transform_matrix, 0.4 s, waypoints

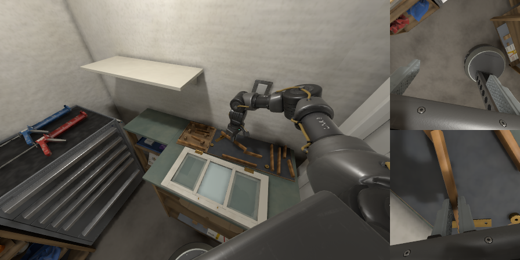R 573 -462 69, 4 -12 -99, -32 94 -13, 11. L 374 510 357, 0 0 -100, 0 -100 0, 110. Base. Head -21 43. Camera 128 -29 678, 68 -26 -68, -36 -93 0
right matrix: -0.948 -0.316 0.039 0.573 -0.318 0.940 -0.119 -0.462 0.001 -0.125 -0.992 0.069; gripper: 0.011
left matrix: 1.000 0.000 -0.001 0.374 0.000 -1.000 -0.001 0.510 -0.001 0.001 -1.000 0.357; gripper: 0.110
base: 0.000 0.000 0.000
head: -0.365 0.750

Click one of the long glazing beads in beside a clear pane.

right matrix: -0.985 0.170 -0.011 0.576 0.170 0.983 -0.072 -0.329 -0.002 -0.072 -0.997 0.069; gripper: 0.000
left matrix: 1.000 0.000 0.000 0.374 0.000 -1.000 -0.001 0.510 0.000 0.001 -1.000 0.358
